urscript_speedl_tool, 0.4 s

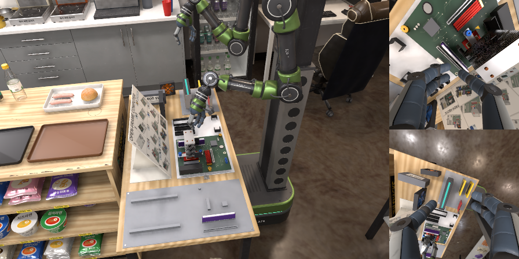R -82 723 1608, 0 100 0, 86 0 51, 65, tips 0 -42 145, 12 40 146, -12 40 146. L -36 925 1099, -15 99 -4, -63 -13 -76, 14, tips 0 16 145, 12 -15 147, -12 -15 146. Base. Camera 1068, -3 65 76, 100 4 0

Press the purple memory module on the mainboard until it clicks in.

speedl(in_tool([-0.001, 0.001, 0.000, 0.00, 0.00, 0.00]), a=5) # right
rq_move(123) # right
set_thumb([0.000, 0.000, 0.000]) # right
set_index([0.000, 0.000, 0.000]) # right
set_middle([0.000, 0.000, 0.000]) # right
speedl(in_tool([0.009, 0.000, 0.089, -0.17, -0.09, 0.97]), a=5) # left
rq_move(227) # left
set_thumb([0.000, 0.000, 0.000]) # left
set_index([0.000, 0.000, 0.000]) # left
set_middle([0.000, 0.000, 0.000]) # left
set_base([0.000, 0.000, 0.000])
